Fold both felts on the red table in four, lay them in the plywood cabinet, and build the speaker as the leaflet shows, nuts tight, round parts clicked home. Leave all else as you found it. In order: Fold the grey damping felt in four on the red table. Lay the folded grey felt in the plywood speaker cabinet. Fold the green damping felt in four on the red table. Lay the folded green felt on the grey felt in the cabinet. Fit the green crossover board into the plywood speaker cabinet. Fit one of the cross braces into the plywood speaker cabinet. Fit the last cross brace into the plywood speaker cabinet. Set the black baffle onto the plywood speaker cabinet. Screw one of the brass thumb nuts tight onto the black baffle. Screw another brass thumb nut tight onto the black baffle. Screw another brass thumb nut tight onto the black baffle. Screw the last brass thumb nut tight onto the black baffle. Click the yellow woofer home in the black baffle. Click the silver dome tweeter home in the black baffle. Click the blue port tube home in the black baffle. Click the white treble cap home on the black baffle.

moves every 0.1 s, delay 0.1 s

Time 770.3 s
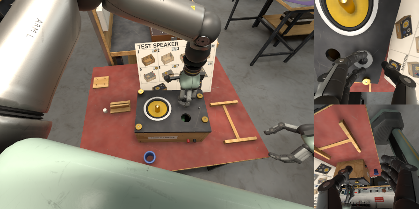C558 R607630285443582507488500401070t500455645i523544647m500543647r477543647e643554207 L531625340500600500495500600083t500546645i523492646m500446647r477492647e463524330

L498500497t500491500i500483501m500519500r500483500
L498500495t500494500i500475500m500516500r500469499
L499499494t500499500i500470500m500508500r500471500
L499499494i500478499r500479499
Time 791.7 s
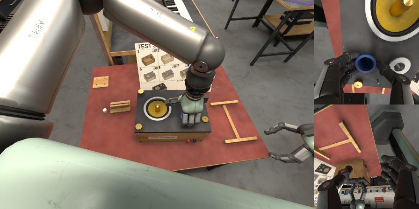C558 R607630285443582507488500401070t500455645i523544647m500543647r477543647e643554207 L531629316502600499494502600049t500532645i523474646m500465647r477474646e464526331

Lt500510500i500486500r500486500
Lt500507500i500491500m500496499r500491500
Lt500503500m500500499
Lm500502499r500499500
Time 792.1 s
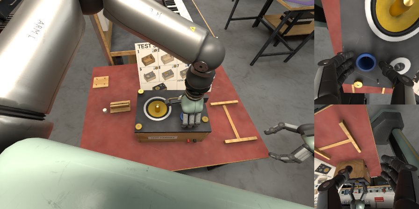C558 R607630285443582507488500401070t500455645i523544647m500543647r477543647e643554207 L531629316502600499494502600065t500540645i523461646m500457647r477461647e464526331

Lm500503500
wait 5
L498498500
L499495500501501502500
L499492501
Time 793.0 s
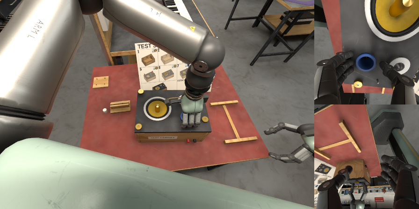C558 R607630285443582507488500401070t500455645i523544647m500543647r477543647e643554207 L531629316502600499494501600063t500541645i523460646m500460646r477460646e464526330

L499491503501500501500
L498492505
L498495505
L498498504
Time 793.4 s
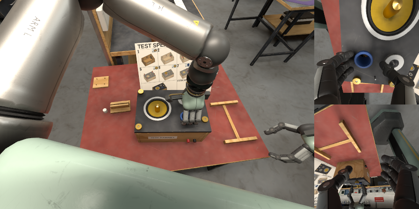C558 R607630285443582507488500401070t500455645i523544647m500543647r477543647e643554207 L531625318500600500495500600063t500541645i523460646m500460646r477460646e464524330

hold
hold
hold
Lt500485500i500510501m500491500r500511500
Li500506502r500506502
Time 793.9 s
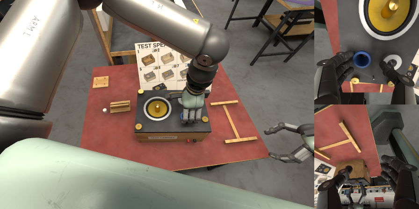C558 R607630285443582507488500401070t500455645i523544647m500543647r477543647e643554207 L531625319500600500494500600063t500541645i523460646m500460646r477460646e464524330

Li500506502r500506502
L499499499t500494500i500507502r500507502
Li500508501r500509501
Li500509500m500499500r500510500
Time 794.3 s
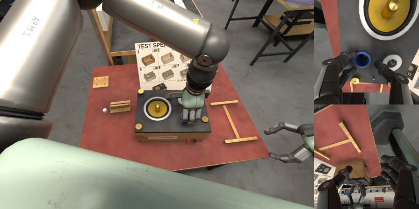C558 R607630285443582507488500401070t500455645i523544647m500543647r477543647e643554207 L531625319500600500495500600058t500527645i523468648m500452646r477468649e464524330

Li500510500r500511499
Li500510499r500511499
Li500510499r500511499
Li500511498r500510498
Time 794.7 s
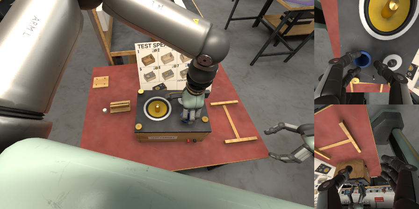C558 R607630285443582507488500401070t500455645i523544647m500543647r477543647e643554207 L531625319500600500495500600057t500526645i523480649m500451646r477481648e464524330

Li500509498r500508498
Li500506499
Lr500502500
L499501500
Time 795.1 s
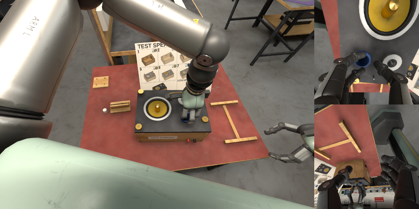C558 R607630285443582507488500401070t500455645i523544647m500543647r477543647e643554207 L531625319500600500495500600057t500526645i523490647m500451646r477491646e464524330

L499503501
L498504501
L498504500
hold
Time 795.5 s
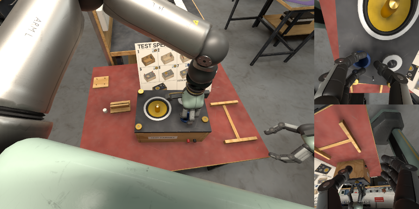C558 R607630285443582507488500401070t500455645i523544647m500543647r477543647e643554207 L531627319500600500494500600057t500526645i523492647m500451646r477492647e464524330

Li500501500
hold
Li500500501r500498501
hold
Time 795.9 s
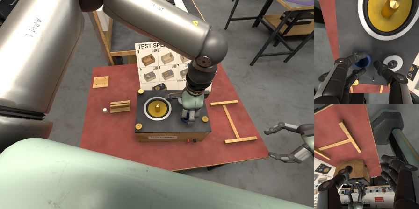C558 R607630285443582507488500401070t500455645i523544647m500543647r477543647e643554208 L531627319500600500495500600057t500526645i523493646m500451646r477493646e464525330

L499503500i500499501r500497501
L499504500i500498501r500497502
hold
Li500499500r500499501
Li500498501
L498504500i500497501r500498501
L498504500i500496501r500497501
L498506500i500496502r500496502
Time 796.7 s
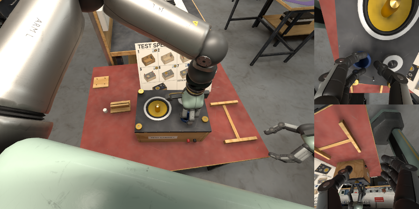C558 R607630285443582507488500401070t500455645i523544647m500543647r477543647e643554208 L531627320500600500495500600057t500526645i523492646m500451646r477493646e464525330

L498507500i500495502
L498507500
Li500499502r500499502
Lr500498502
Lr500497503
L498508501
L498509501i500497503r500495503
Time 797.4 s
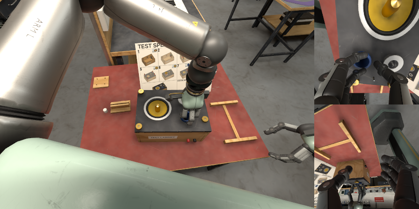C558 R607630285443582507488500401070t500455645i523544647m500543647r477543647e644554208 L531627320500600499495501600057t500526645i523494646m500451646r477494646e464525331

L498510501i500496503r500494503
hold
hold
L498511501i500496501r500496501
Li500494502r500494502
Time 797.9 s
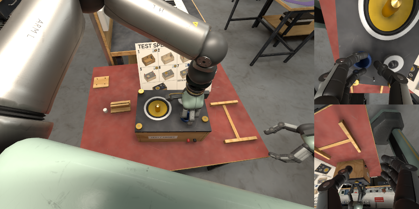C558 R607630285443582507488500401070t500455645i523544647m500543647r477543647e644554209 L531627320500600499495501600057t500526645i523494646m500451646r477494646e465525331

L498511501i500491503r500492504
Lr500494504
Li500492504
Li500494503r500496503
hold
L498511501
L498512501
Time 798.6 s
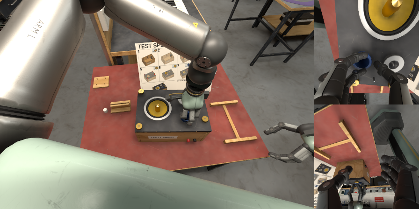C558 R607630286443582507488500401070t500455645i523544647m500543647r477543647e644554209 L532628320501600499495501600057t500526645i523494644m500451646r477494644e465526331

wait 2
L498513502
hold
L498513502
hold
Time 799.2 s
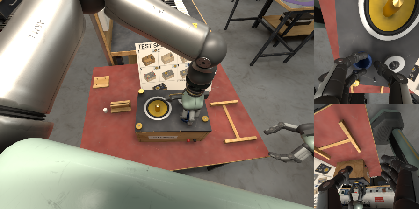C558 R608630286443582507488500401070t500455645i523544647m500543647r477543647e644554209 L532628320501600499495501600057t500526645i523494644m500451646r477494644e465526331

hold
L498514502
L498515502
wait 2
L498510503
L498505503
L498501503
L498498501i500499502r500498502
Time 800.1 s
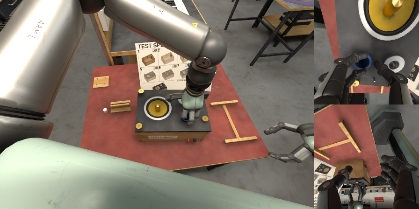C558 R608630286443582507488500401070t500455645i523544647m500543647r477543647e644554209 L531628320501600499495501600057t500526645i523493644m500451646r477493644e465526331

L498496499i500502502r500500502
L499494497r500502501
Li500501500
Lr500501499
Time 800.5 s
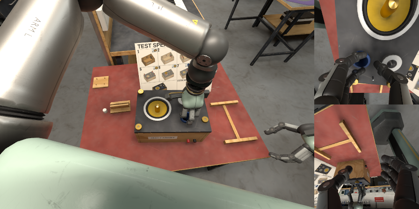C558 R607630285443582507488500401070t500455645i523544647m500543647r477543647e643554207 L531626319500600500494500600057t500526645i523492647m500451646r477491647e464524330

L498499500
hold
Lr500499500
hold
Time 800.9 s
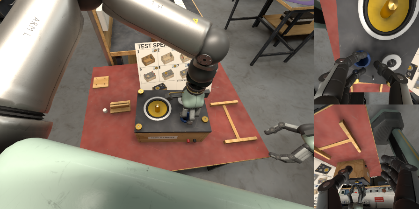C558 R607630285443582507488500401070t500455645i523544647m500543647r477543647e643554207 L531625319500600500495500600057t500526645i523492647m500451646r477493646e464524330

L499500498t500502500i500481500m500522500r500481500
L499499497t500505500i500478500m500519500r500478500
L499499496t500509500i500478500m500511500r500478500
L499500496t500511500i500484500m500498500r500484500
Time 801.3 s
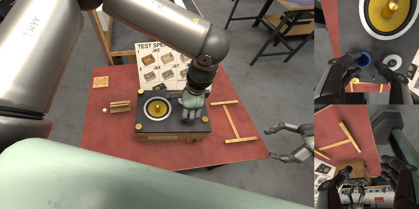C558 R607630285443582507488500401070t500455645i523544647m500543647r477543647e643554207 L531625319500600500494500600044t500529645i523476647m500467647r477476647e464524330

L499500496t500511500i500487500m500493500r500487500
L499499495r500492500
L499499495m500496500
L499500496
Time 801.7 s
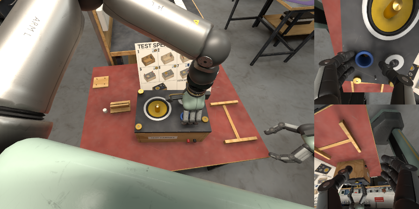C558 R607630285443582507488500401070t500455645i523544647m500543647r477543647e643554207 L531625317500600500494500600060t500540645i523461647m500462647r477462647e464524330

L499500497
L499500497e504497498
Le503497498
hold
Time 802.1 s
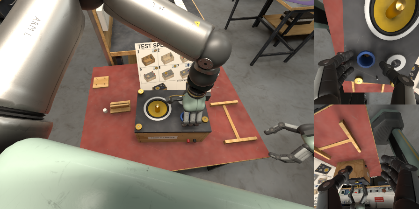C558 R607630285443582507488500401070t500455645i523544647m500543647r477543647e643554207 L531626316500600500495500600062t500541645i523461647m500461647r477461647e465524329

hold
hold
L499503499
L499506499
L498507499
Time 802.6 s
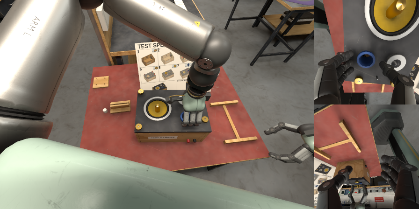C558 R607630285443582507488500401070t500455645i523544647m500543647r477543647e643554207 L531626316500600500495500600062t500541645i523461647m500461647r477461647e465524329

L498507499
L498506499
L499503500
L499501500
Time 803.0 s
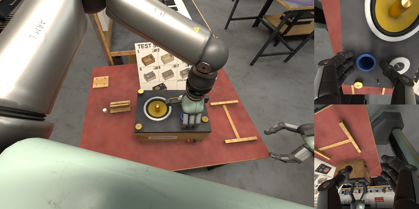C558 R607630285443582507488500401070t500455645i523544647m500543647r477543647e643554207 L531629316500600500494500600062t500541645i523461647m500461647r477461647e466526330

L499500499
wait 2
Lt500496500i500504500m500504500r500503500
Lt500493500i500507500m500507500r500507500
Lt500490500i500510500m500510500r500510500
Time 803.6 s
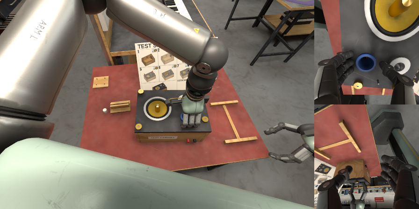C558 R607630285443582507488500401070t500455645i523544647m500543647r477543647e643554207 L531629316500600500495500600059t500539645i523462647m500462647r477462647e466526330

Lt500488500i500512500m500511500r500512500
Lt500488500i500512500m500512500r500512500
Lt500495499i500501499m500504499r500501499
Lt500484495i500504498m500510497r500504498
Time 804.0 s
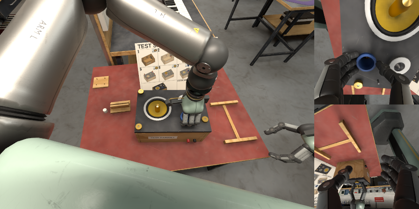C558 R607630285443582507488500401070t500455645i523544647m500543647r477543647e643554207 L531629316500600500495500600046t500531646i523474647m500468648r477475647e466526330

Lt500473489i500509496m500517495r500509496
Lt500471488i500511497m500520495r500512497
Lt500469487i500512497m500525494r500515496
Lt500470488
hold
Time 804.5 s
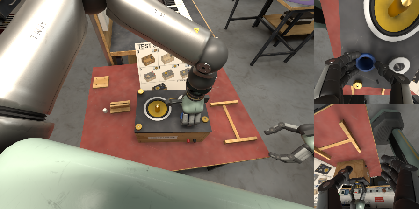C558 R607630285443582507488500401070t500455645i523544647m500543647r477543647e643554207 L531629316500600500494500600043t500528644i523478645m500467647r477475645e466526330

hold
hold
L499499498
hold
hold
L499498498
L499497498
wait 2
L499499498t500484496i500504499m500513498r500507499
Lt500501500i500499500m500500499r500499500
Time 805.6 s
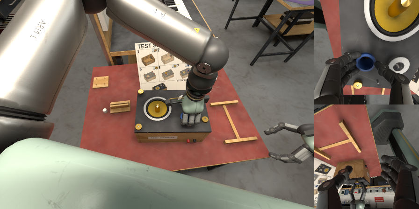C558 R607630285443582507488500401070t500455645i523544647m500543647r477543647e643554207 L531629316500600500495500600043t500528644i523478645m500467647r477475646e466526329

Lm500499500
L499500499i500499500
Lt500499500i500498500m500499500r500499500
Lt500500499m500499500
Lt500504500i500494500m500495500r500494500
L499499499t500509500i500485501m500493500r500489500
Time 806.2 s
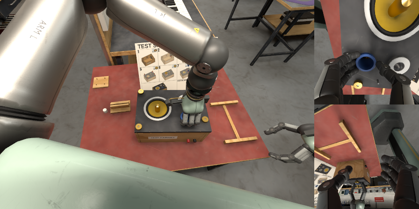C558 R607630285443582507488500401070t500455645i523544647m500543647r477543647e643554207 L531629316500600500495500600049t500532644i523476645m500465647r477473646e466526330

L498496499t500512500i500482501m500492499r500488500
L498493499t500508501i500489501m500496500
Lt500503500i500496500m500499499
Lm500502500r500498501
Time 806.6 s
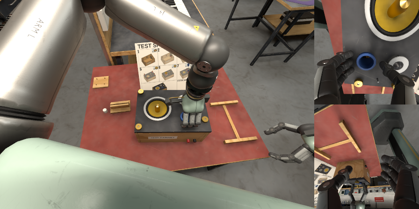C558 R607630285443582507488500401070t500455645i523544647m500543647r477543647e643554207 L531628316500600500495500600066t500542645i523460646m500458647r477461646e465525330

L499499500
Lm500502500
L499497499
L497488499
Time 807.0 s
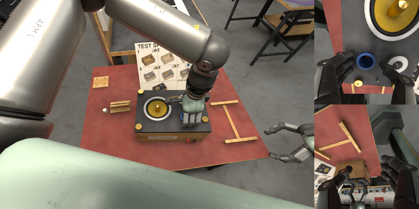C558 R607630285443582507488500401070t500455645i523544647m500543647r477543647e643554207 L531627316500600500494500600063t500541645i523460646m500460646r477460647e465525330

L495479500
L490477502
L483480503
L472485505
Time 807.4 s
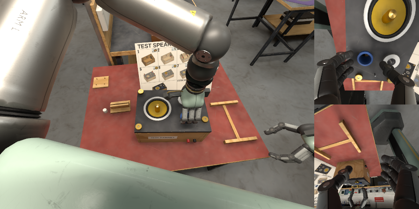C558 R607630285443582507488500401070t500455645i523544647m500543647r477543647e643554207 L528619317500600500494500600063t500541645i523460646m500460646r477460647e462521329

L462490507
L454494509e458494501
L450496510e455494498
L449496511
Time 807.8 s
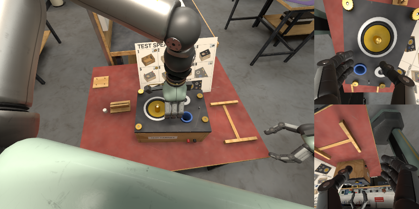C558 R607630285443582507488500401070t500455645i523544647m500543647r477543647e643554207 L512615320500600500495500600063t500541645i523460646m500460646r477460647e446517330

L451498510
L453500510
L455501510
L455503510
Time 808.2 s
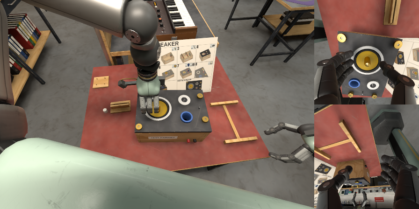C558 R607630285443582507488500401070t500455645i523544647m500543647r477543647e644554207 L491615325501600500495500600063t500541645i523460646m500460646r477460647e424517328

L455505510500500501500e461505487
L455506510
L456507510
L457509510
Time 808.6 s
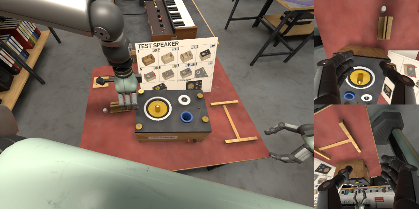C558 R608630285443582507488500401070t500455645i523544647m500543647r477543647e644554207 L472618330500600500495500600063t500541645i523460646m500460646r477460647e405520322

L458511510
L460512509e471512483
L462513508
L465514507
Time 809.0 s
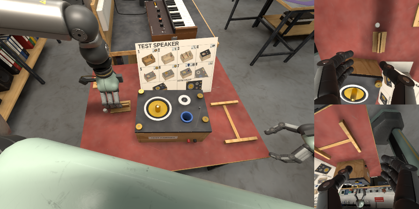C558 R608630285443582507488500401070t500455645i523544647m500543647r477543647e644554207 L454623335500600500495500600063t500541645i523460646m500460646r477460647e390527314

L467518507
L469524507
L471529506
L473534505
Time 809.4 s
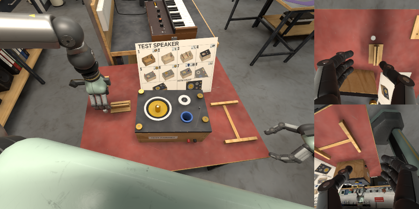C558 R608630285443582507488500401070t500455645i523544647m500543647r477543647e644554207 L440632339500600500495500600063t500541645i523460646m500460646r477460647e380534307

L475536505
L480531504e494519496
L486523502e497517498
L493512500e497510498
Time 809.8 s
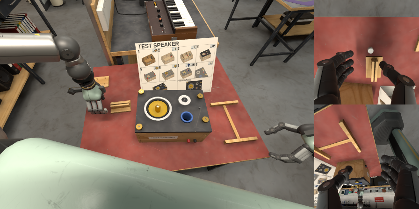C558 R608630285443582507488500401070t500455645i523544647m500543647r477543647e644554207 L430647341500600500494500600063t500541645i523460646m500460646r477460647e376543304

hold
hold
hold
hold
hold
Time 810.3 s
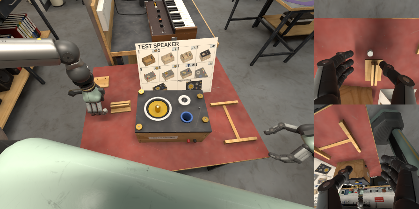C558 R608631285443582507488500401070t500455645i523544647m500543647r477543647e644554207 L429649341500600500494500600063t500541645i523460646m500460646r477460647e375546304

Lt500502501i500497501m500498501r500497500
Lt500511503i500484501m500490502r500481501
Lt500521503i500459496m500478502r500468499
Lt500529500i500450488m500472500r500452488
Lt500521499i500461486m500477498r500457482
Lt500515497i500480489r500475487
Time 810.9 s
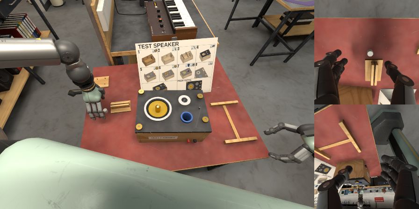C558 R608631285443582507488500401070t500455645i523544647m500543647r477543647e644554207 L429649341500600500494500600103t500560648i523423644m500439649r477427646e375546304

Lt500508498i500489492r500489493
Li500492494m500498499r500494496
Lr500495496
L500500500t500495500m500503500
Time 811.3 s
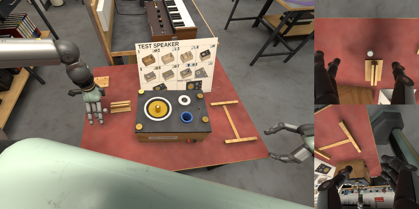C558 R608631285443582507488500401070t500455645i523544647m500543647r477543647e644554207 L429649341500600500494500600126t500574645i523400631m500427647r477400631e375546304

L500501500t500491500m500507500r500499499
L499501500t500489500m500509500
L499502500t500490499m500510499
L499503500t500492499m500510499
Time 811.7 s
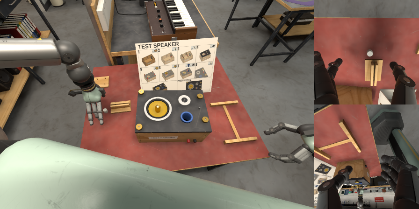C558 R608631285443582507488500401070t500455645i523544647m500543647r477543647e644554207 L429649341500600500494500600115t500566646i523397629m500434647r477398629e375546304

L499503500t500494500m500510500
L500502500t500495500m500510500e502505502
L500502500t500494500m500511501e499507500
L499503500t500493499m500511500
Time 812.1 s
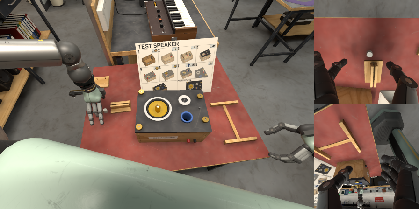C558 R608630285443582507488500401070t500455645i523544647m500543647r477543647e644554207 L429651342500600500494500600094t500558645i523397629m500446646r477398629e376546304

L499503500t500492499m500512500
L499503500t500492500m500512500
L499502500t500492500m500512500
L499502500t500492500m500511500
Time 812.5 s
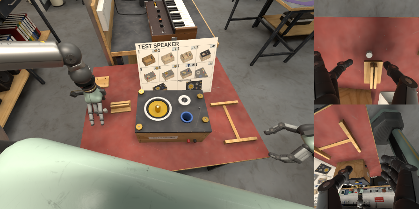C558 R608631285443582507488500401070t500455645i523544647m500543647r477543647e644554207 L429652342500600500494500600072t500550645i523397629m500460647r477398629e376548304

L499503500t500491500m500505500
L499503500t500491500m500505500
L499502500t500490500
L499502500t500489500
